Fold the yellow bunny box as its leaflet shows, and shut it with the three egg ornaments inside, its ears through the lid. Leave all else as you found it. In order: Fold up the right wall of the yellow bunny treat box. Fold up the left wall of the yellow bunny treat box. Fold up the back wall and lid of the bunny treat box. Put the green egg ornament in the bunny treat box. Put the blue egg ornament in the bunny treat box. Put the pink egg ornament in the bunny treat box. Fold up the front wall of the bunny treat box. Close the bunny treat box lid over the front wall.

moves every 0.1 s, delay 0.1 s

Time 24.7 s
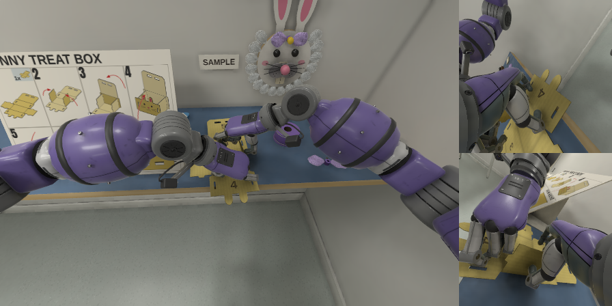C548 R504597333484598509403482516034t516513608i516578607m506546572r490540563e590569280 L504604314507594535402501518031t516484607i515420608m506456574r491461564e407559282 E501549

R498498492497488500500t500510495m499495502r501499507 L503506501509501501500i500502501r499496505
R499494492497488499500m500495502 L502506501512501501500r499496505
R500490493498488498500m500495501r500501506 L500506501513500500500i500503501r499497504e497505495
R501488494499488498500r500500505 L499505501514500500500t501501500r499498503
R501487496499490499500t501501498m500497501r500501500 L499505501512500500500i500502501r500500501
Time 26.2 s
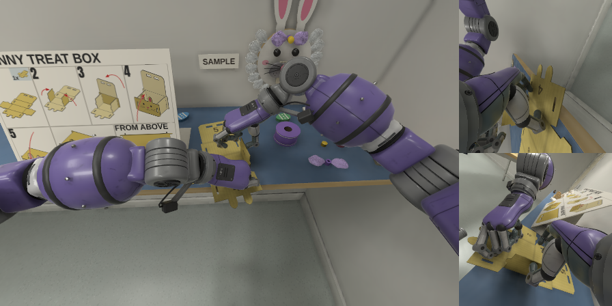C548 R505591328488599500402488486029t516516607i516578607m506543574r490540566e585563285 L505604314511580559402499520030t516484607i516422608m506456575r490460566e404563277 E501549

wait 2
R501501499500498500500 L498505500500493501500
R501501497500495499500 L498505498500486501500
R502501496500494499500 L498505496500483501500
R501500496500494499500 L498505496500484500500i500501501
R502500497500494499500 L498505497500489498500
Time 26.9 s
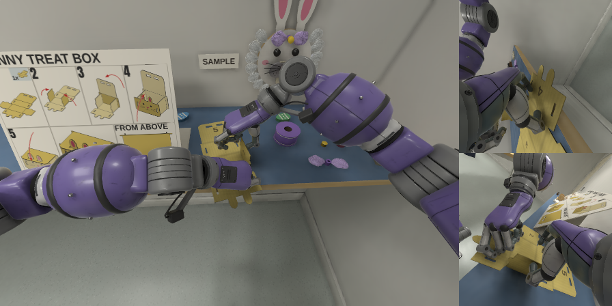C548 R506591327489599499403489481029t516516607i516578607m506543574r490540566e585563285 L505604313502580560400499504030t515484607i516422607m506456574r490460566e407568276 E501549

R501500497500494499500 L498505499500495495500i500502501
R501500497500496500500e501496501 L498505500500499495500t503501500
R501500498500498500500 L500505500t504501500
R506500501 L504505501499501499500t505502501i500499500
R511501502500501500500 L509505503499502499500t506502501
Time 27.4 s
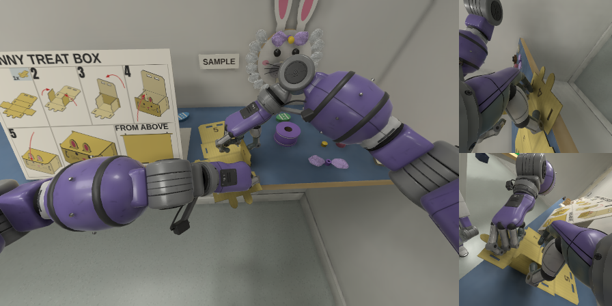C548 R507591325489599499404489473029t516516607i516578607m506543574r490540566e585562286 L505604312501579561400505495028t513483607i516424608m506456575r490460566e407571273 E501549

R517501504500503500500 L516505505500503499500
R521501505500504500500 L521505506500504500500
R524500506500504500500 L523506507499504500500t506500500
R525500506500505500500 L523506507499504499500t506500500
R525501506500505500500 L524506507499505499500t507500500
